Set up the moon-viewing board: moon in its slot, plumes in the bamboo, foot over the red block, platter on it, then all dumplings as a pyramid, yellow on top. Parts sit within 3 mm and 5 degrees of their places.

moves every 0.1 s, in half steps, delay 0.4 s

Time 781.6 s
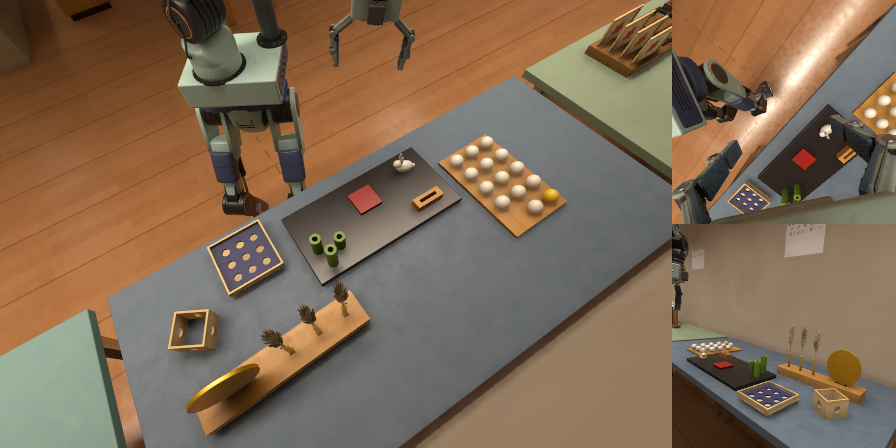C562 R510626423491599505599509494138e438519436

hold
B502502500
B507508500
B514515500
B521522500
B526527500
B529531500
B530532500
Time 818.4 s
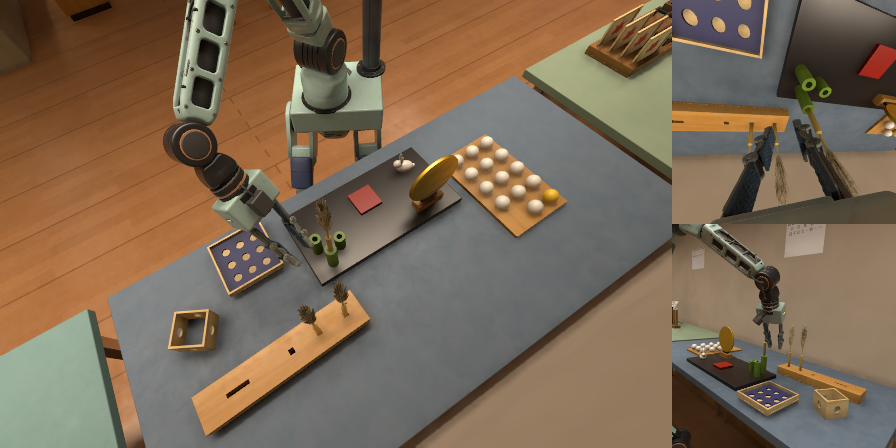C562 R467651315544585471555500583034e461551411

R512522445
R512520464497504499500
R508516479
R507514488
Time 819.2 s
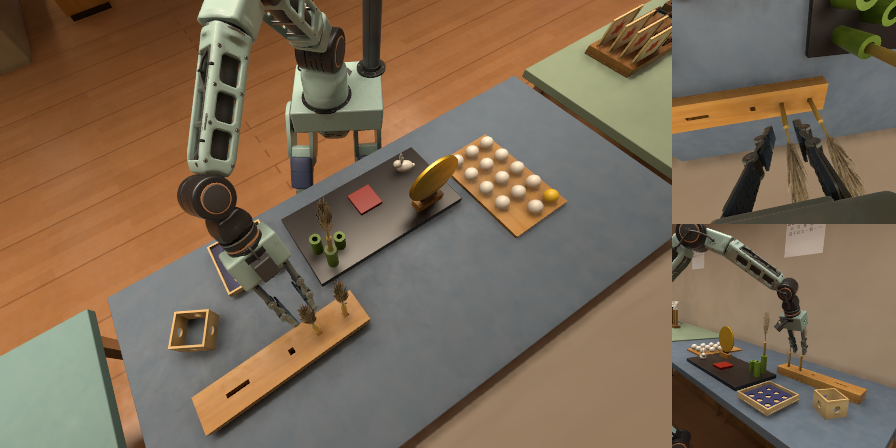C562 R469657288535585461575500566034e462561395

hold
R508516495
R517534486499500503500
R520544480
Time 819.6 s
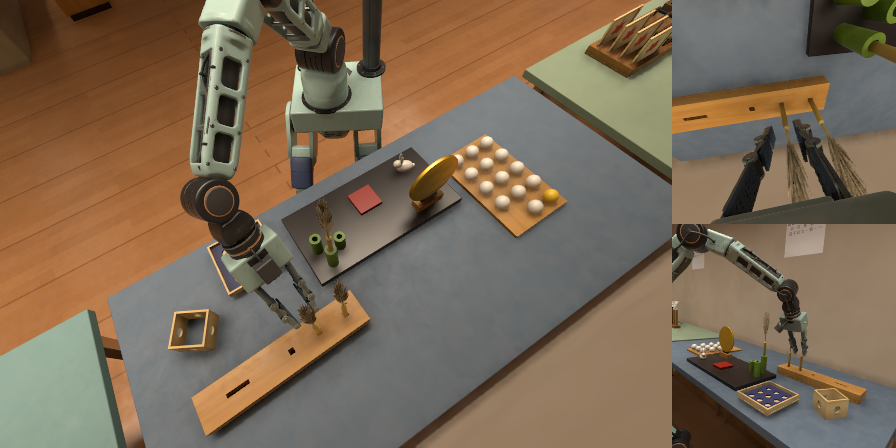C562 R470658288535585460575500566034e462562394

R516540480
R512532485
R508522490
R504510495
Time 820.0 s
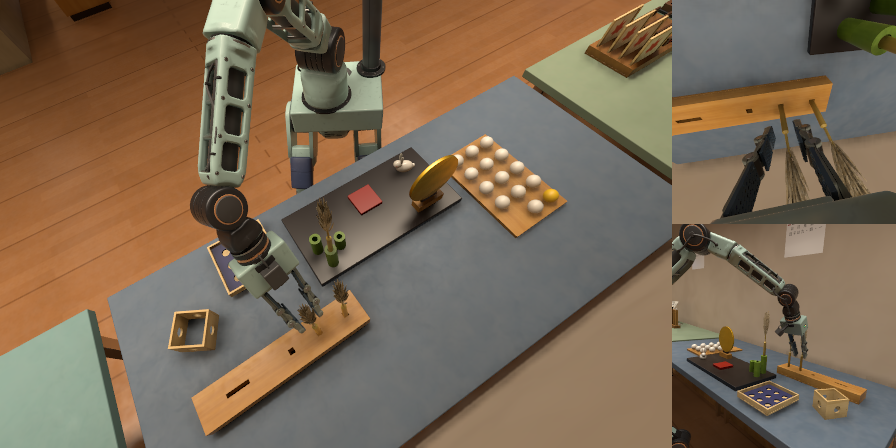C562 R472663286534585460575501566034e462563392

R503504498
hold
hold
R498500501500500500475
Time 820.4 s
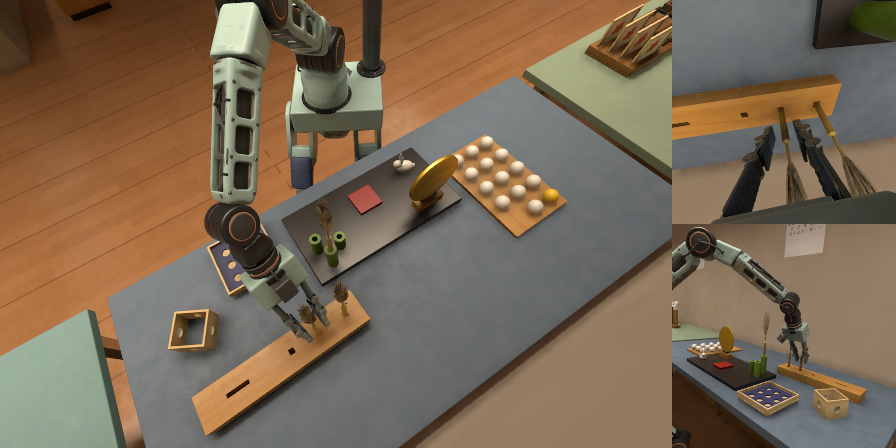C562 R475669283534585460575501566034e463567388

hold
hold
hold
hold
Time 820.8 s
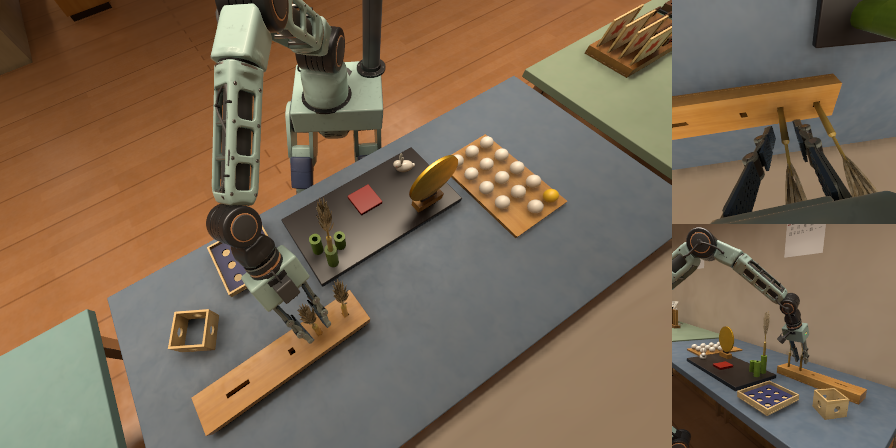C562 R475669283534585460575501566034e463568387

hold
R500498500
R500484500500500500497
R500468500e514488507
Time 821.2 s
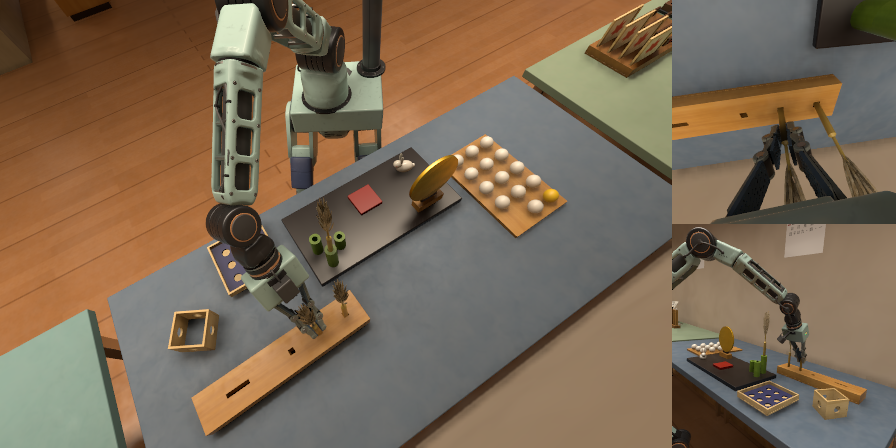C562 R475669283534585460575501566011e463568388

R500454500
R501448502
R494446520
R488444541500502500500
R482450568500504500500
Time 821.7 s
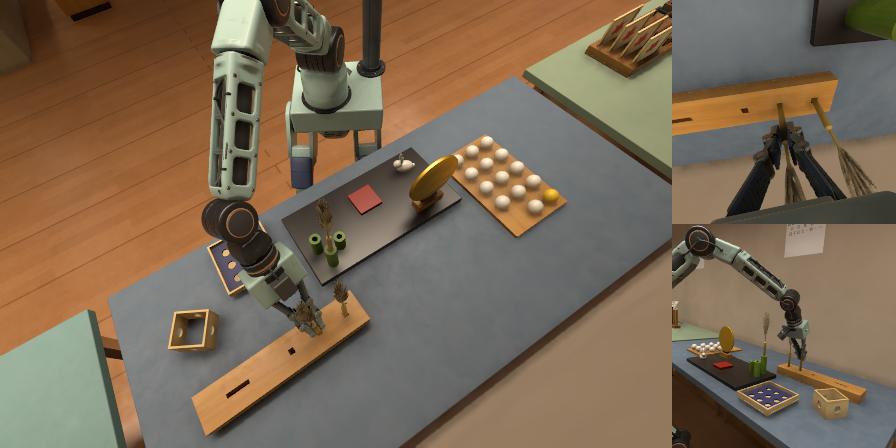C562 R475664283534585460575501566011e464566388

R477458591502506499500
R478464599502508499500
R477470602502508499500
R483472603502508499500
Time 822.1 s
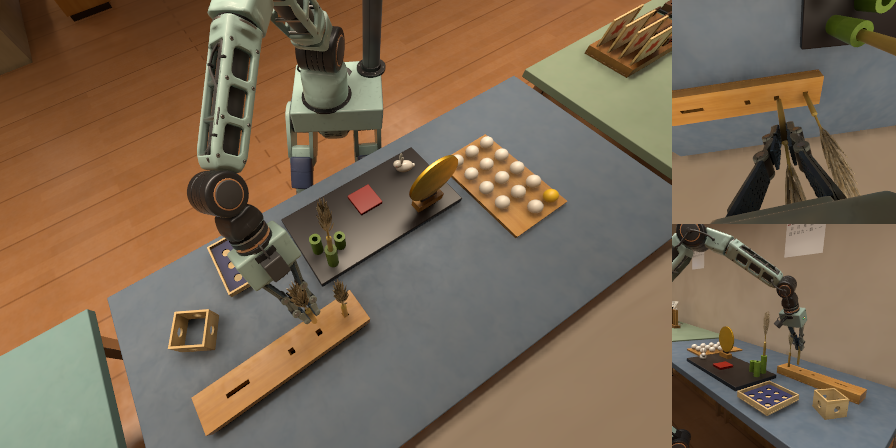C562 R473652289533585459576502565011e466560395

R490476606502508499500
R504480607502510499500
R520486601503508501500
R543496586503508501500
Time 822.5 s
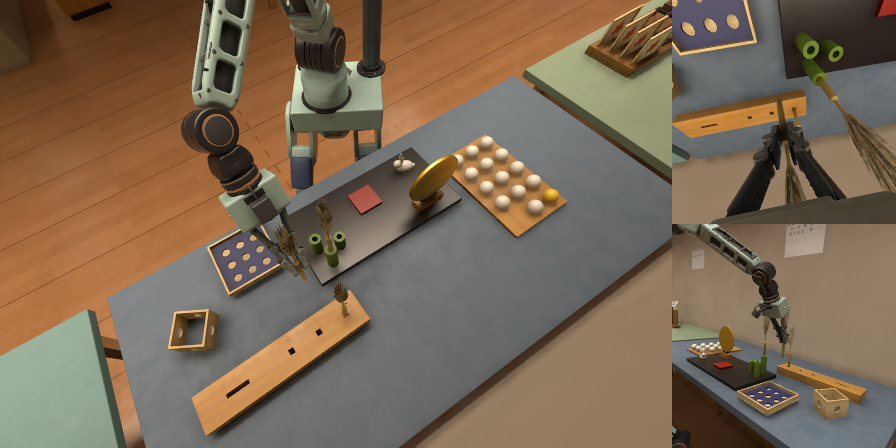C562 R468645311531585457580501560011e468548415

R563506562502506499500
R570508529502504499500
R566508503
R549514488
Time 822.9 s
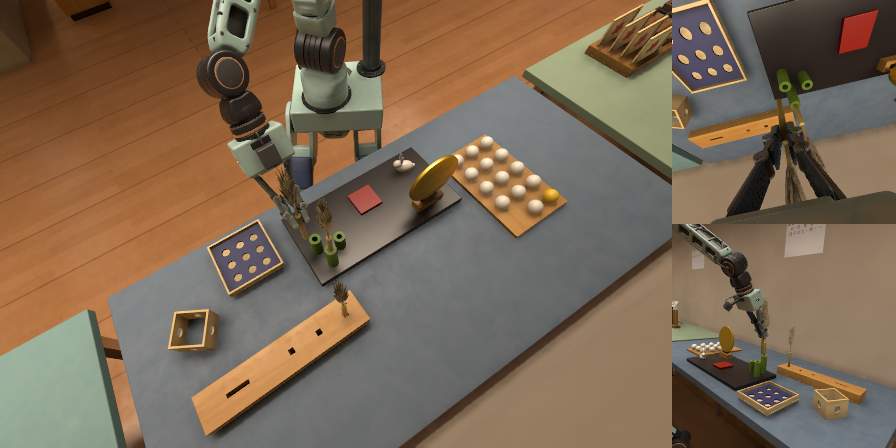C562 R470641334528585455584501554011e475542436

R531518485502500499500
R514516489502500499500
R505514497
R502510499
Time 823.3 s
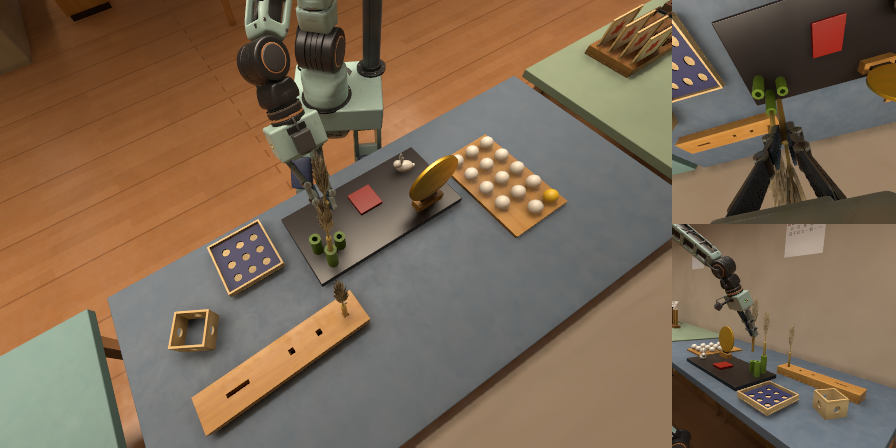C562 R485643339527585454585501552011e480540446

hold
hold
hold
hold
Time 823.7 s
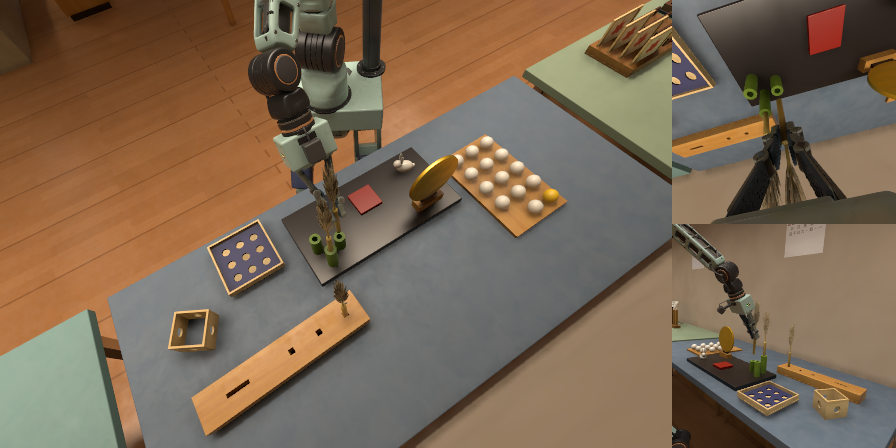C562 R487646337527585455585500552011e480541443

R498510501
R499522503
R498528501
R500526500499500503500
R500526500
R501524502500500500500
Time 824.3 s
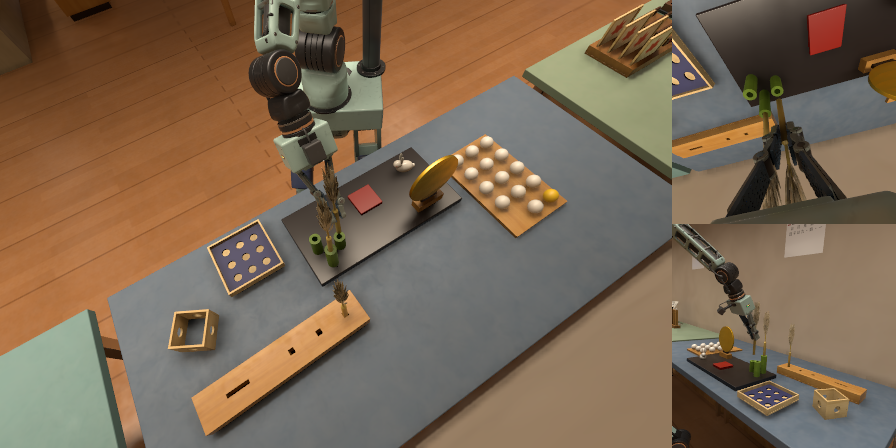C562 R487647337528585455585500552011e479541442

R498516501
R498508501
R500504500
hold
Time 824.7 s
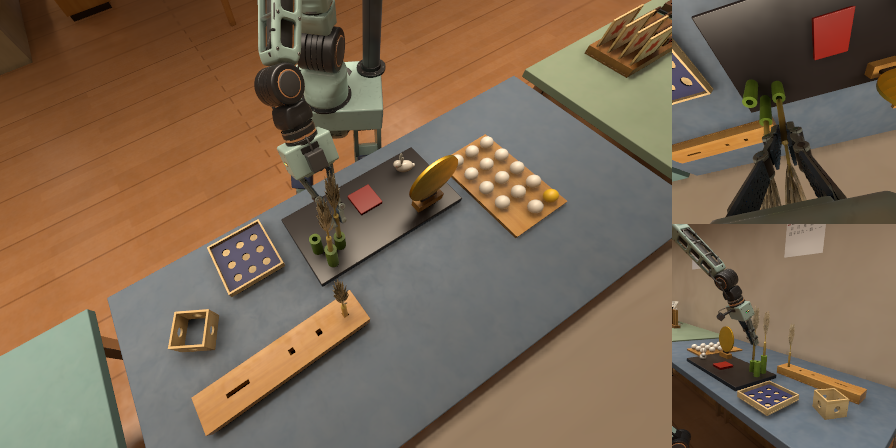C562 R487653337527585455585501552011e478541439

hold
hold
R500512500
R500524500
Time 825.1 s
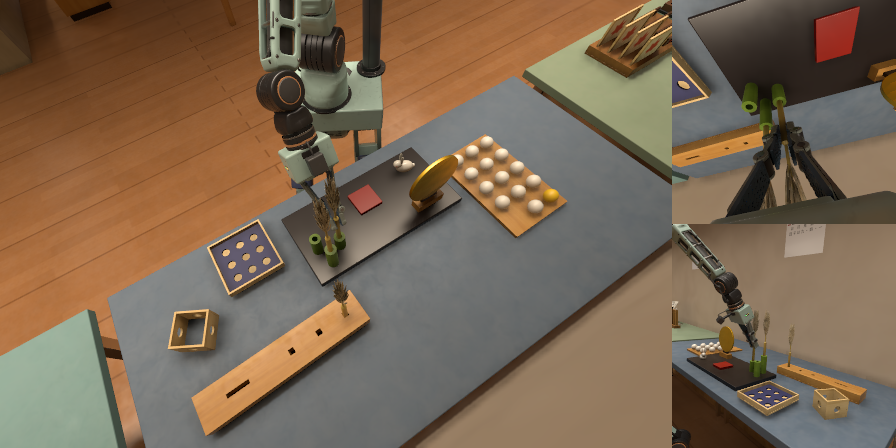C562 R487656337527585455585501552011e478541437

R500530500
R500528500
R500524500
R500516500
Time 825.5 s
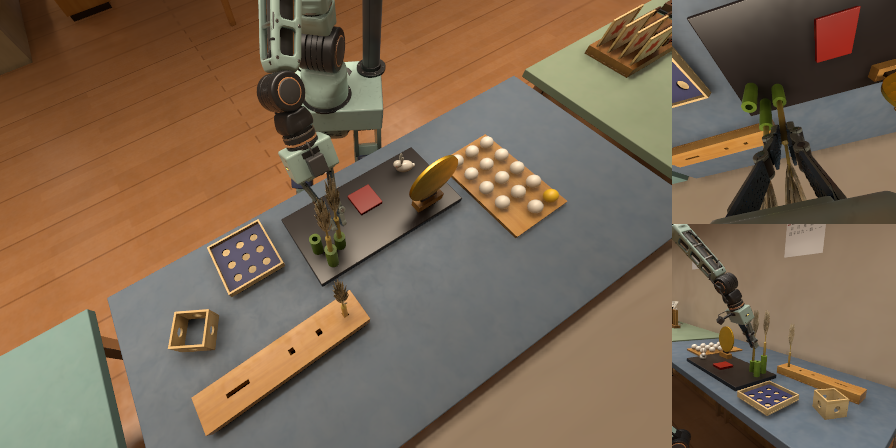C562 R487657337527585455585501552011e478541436

hold
R500502500500500500513
hold
hold
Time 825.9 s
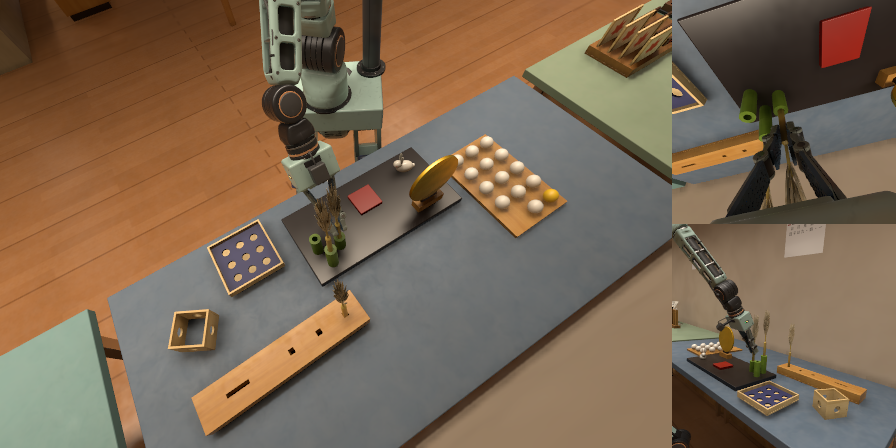C562 R487663337527585455585501552011e476542432

hold
R498498501
R494486509
R489474516
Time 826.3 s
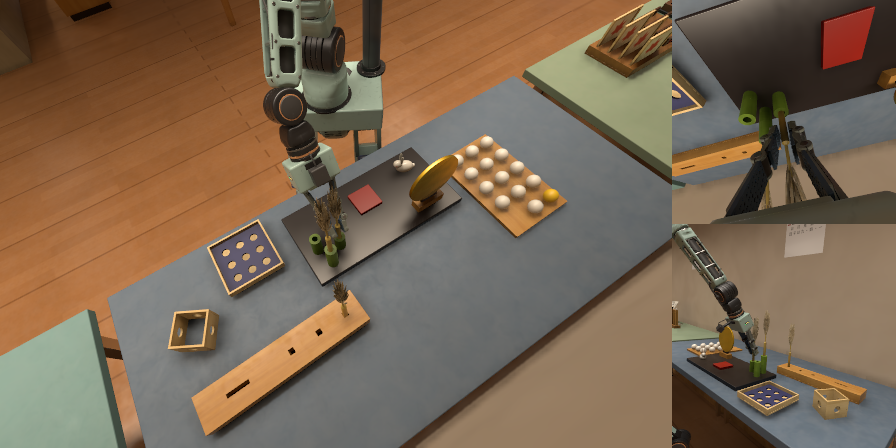C562 R487664337527585455585501552022e476542431

R482468524
R473470524500498500510
R455484515500496500500
R441502500500490500500
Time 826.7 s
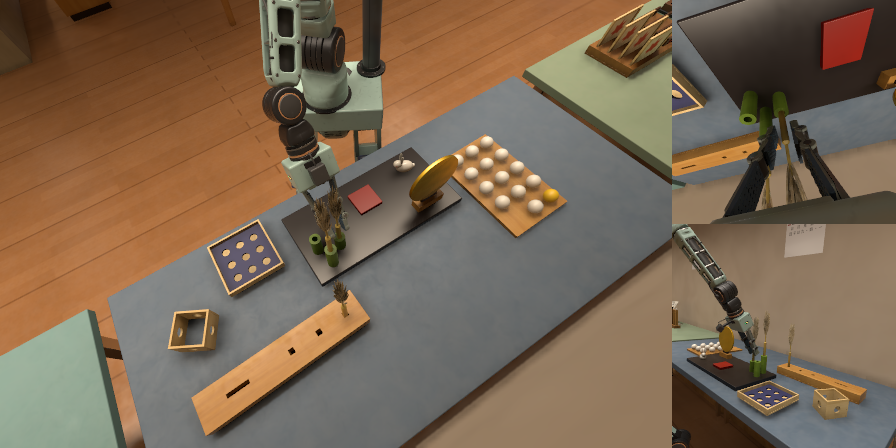C562 R487663338527585455585501552024e476542432

R442504468502482499500
R453496438502476499500
R468490416500472500500
R479484404500470500500
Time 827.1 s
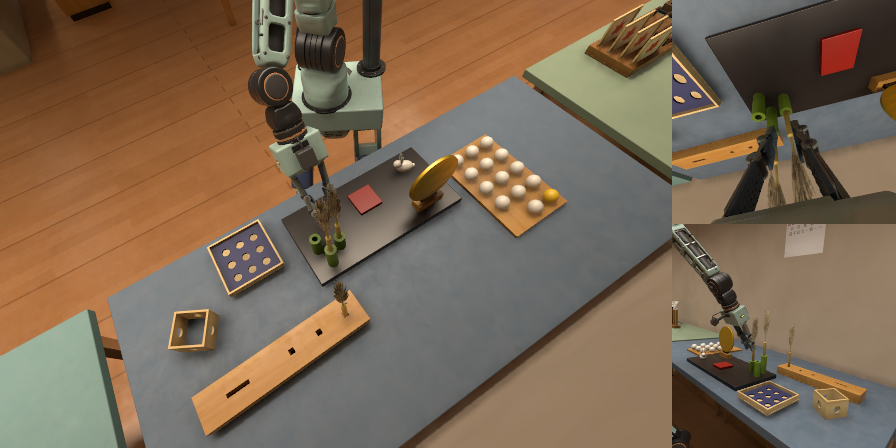C562 R480657342527585455585501553031e478541439

R493484400500468500500
R506486399497468499500
R524490404497470499500
R540494415497474499500
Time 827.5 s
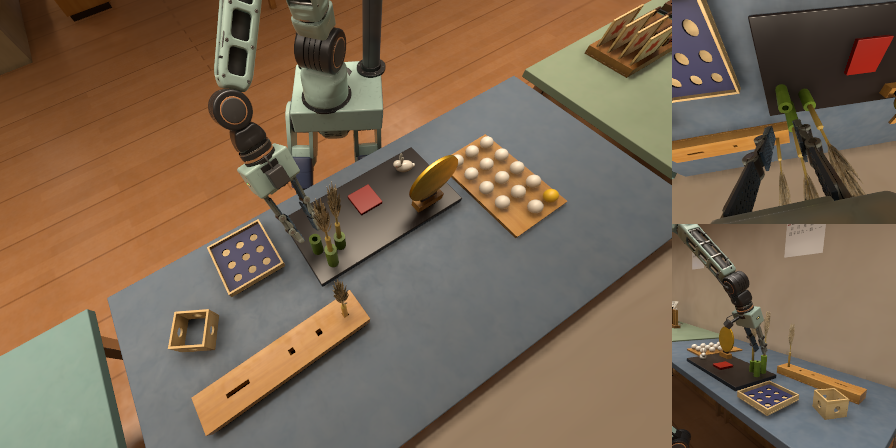C562 R470656330535585461574500567034e469545424

R548500431497484499500
R544506450497492499500
R533512467
R522518479
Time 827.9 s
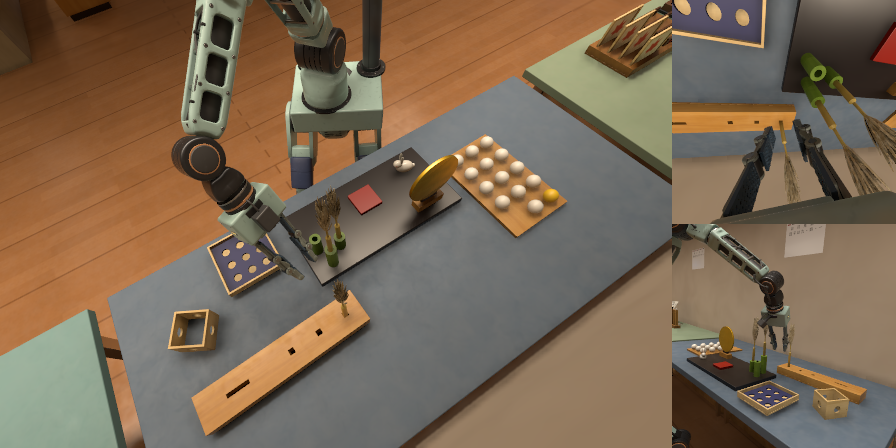C562 R471653309544585472555499583034e463554404

R514514489
R508510495
R503506498
R500502500500500500500
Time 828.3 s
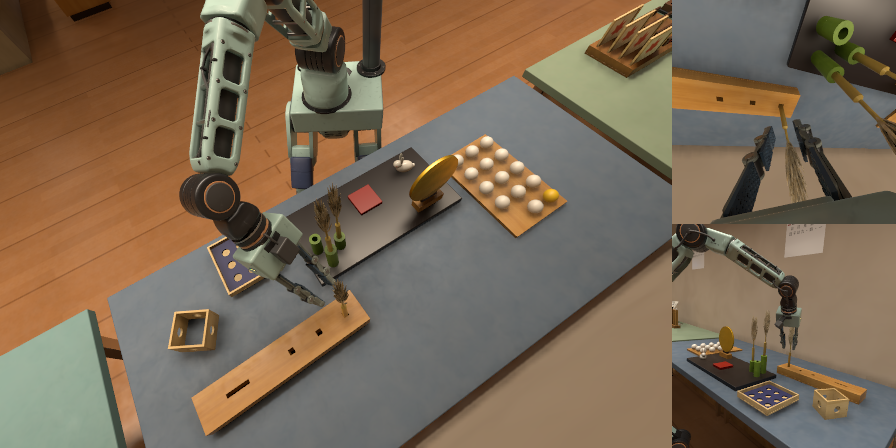C562 R480655297547585476547499588034e463562394

R500500500
hold
hold
R511516495
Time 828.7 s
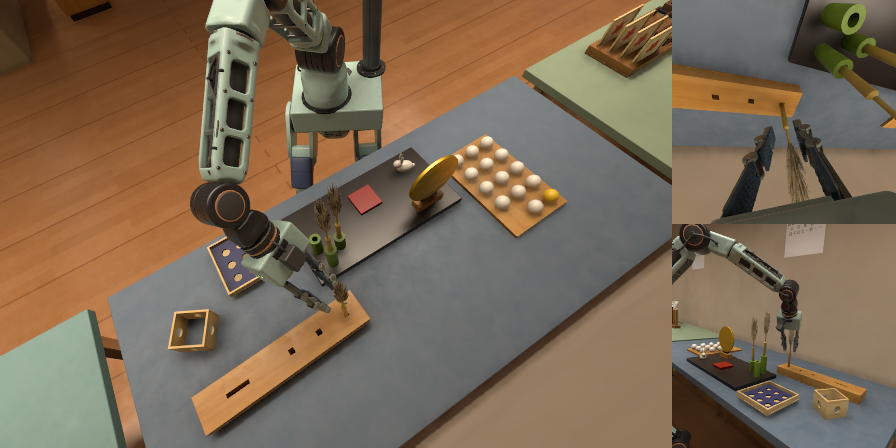C562 R483657296547585475548500588034e464563393

R522534490498500501500
R527544490
R524542489
R518534491
R512522492
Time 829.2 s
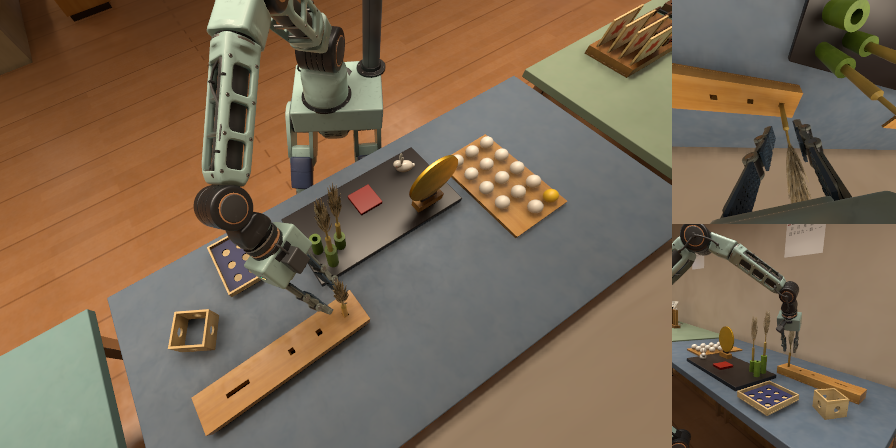C562 R484660295547585475548500588034e464563392

R505510497
R502504499
hold
hold
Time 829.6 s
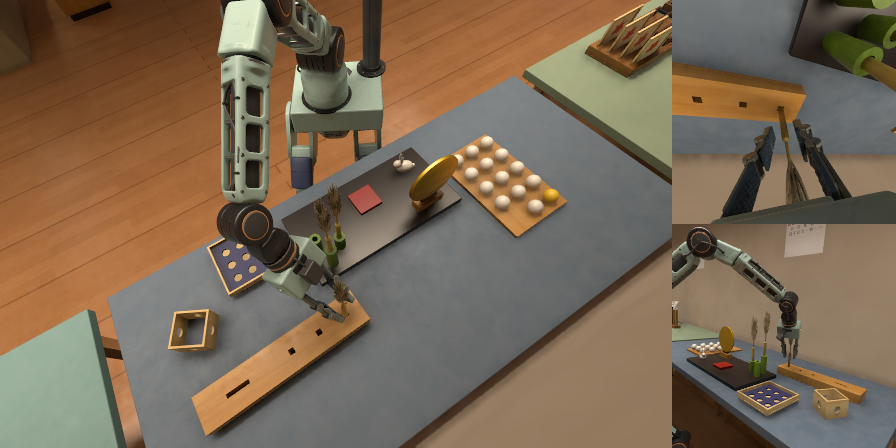C562 R489668293546585474548501588034e465567388

R500500500501500502475
hold
hold
hold
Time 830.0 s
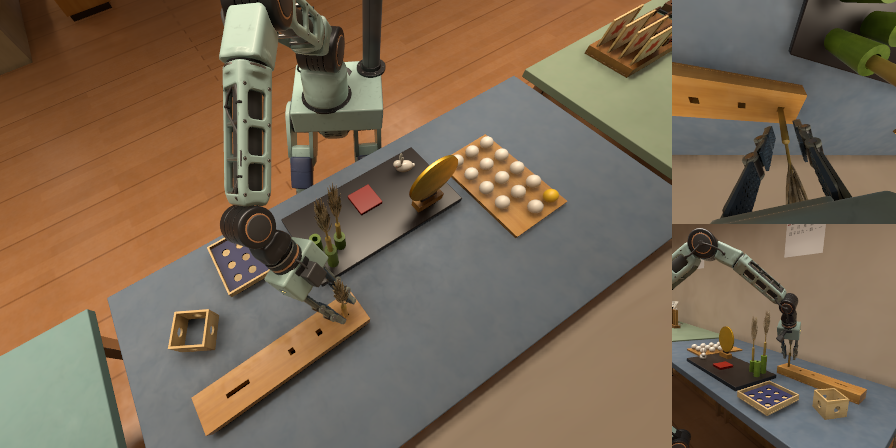C562 R489669292546585474548501588034e465567387

hold
hold
R500498500500500500497
R500484500
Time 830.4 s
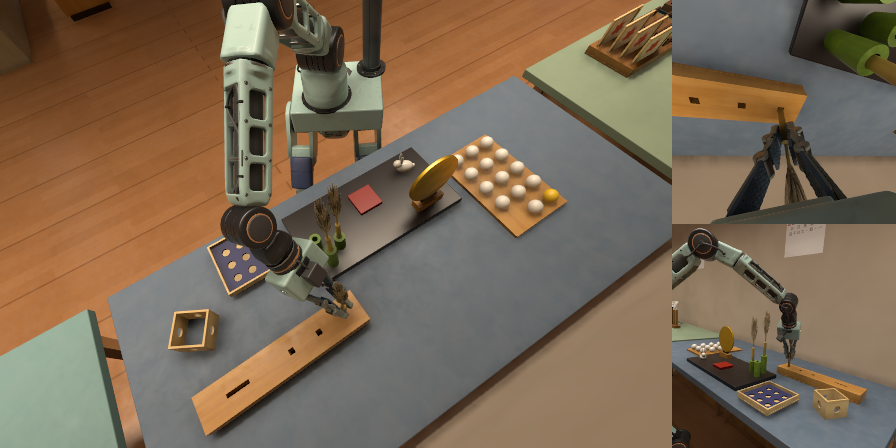C562 R489669292546585475548501588012e465567387

R500466500
R500452500
R498444501
R481436512
R462428526500498500500
R443430544499496498500
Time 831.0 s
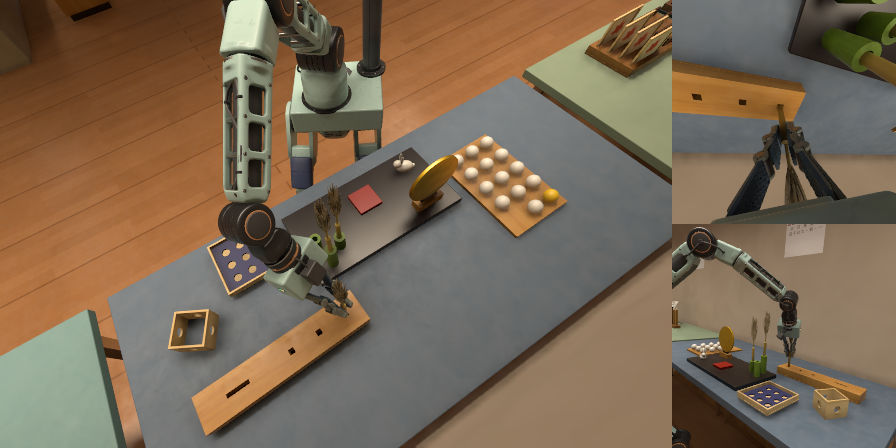C562 R489665292546585475548501588011e465566388

R433440559501494497500
R436450574502494499500
R441460585502492499500
R453472594502492499500
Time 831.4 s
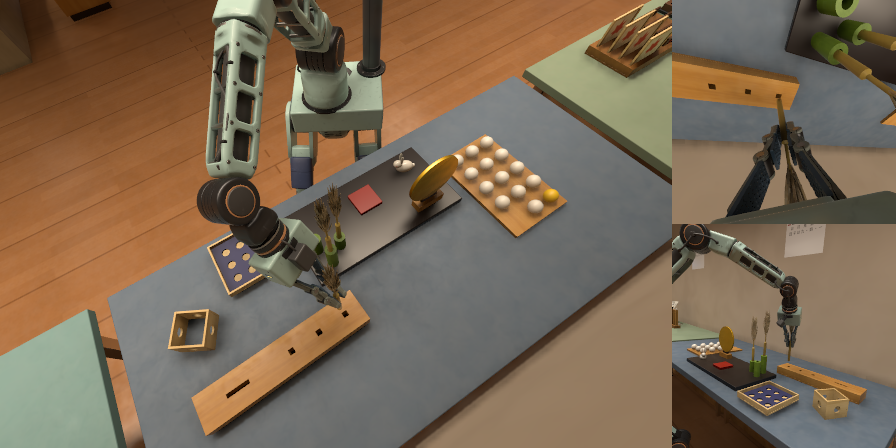C562 R485651295546585475547501588011e465561394

R466482600502494499500
R493492590
R516502573503496501500
R526514548503496501500
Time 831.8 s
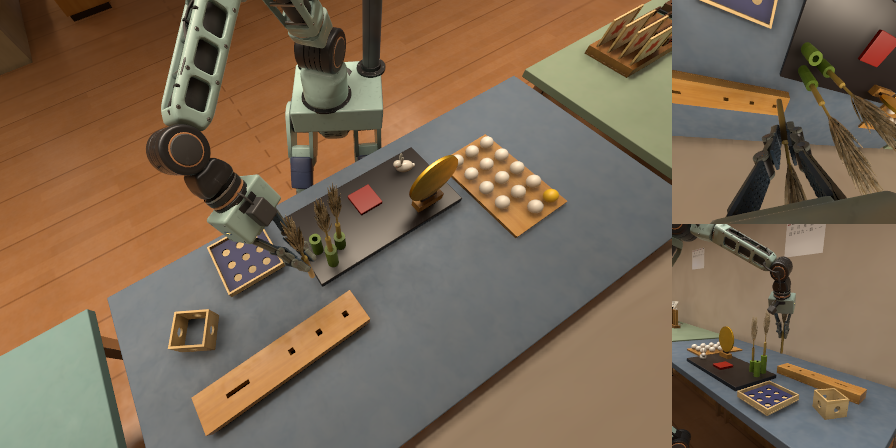C562 R471640311547585476543501590011e462553407

R526518526
R516518511
R507516503
R502512499
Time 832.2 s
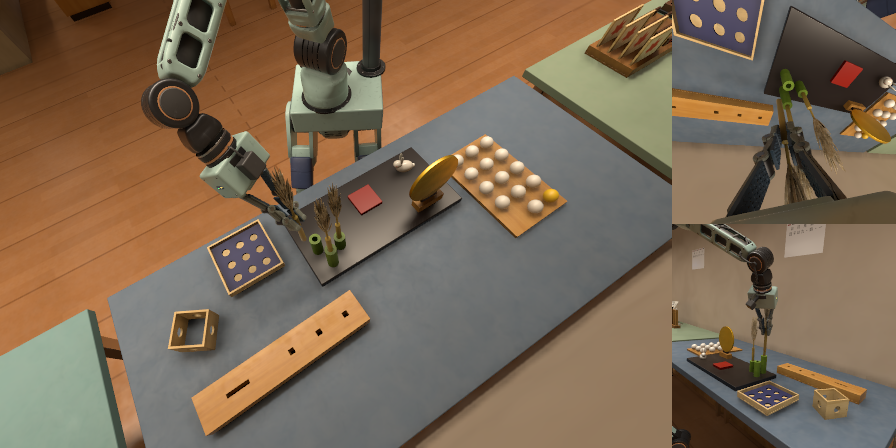C562 R469638330548585478541501591011e465546421

hold
hold
R500500500
hold
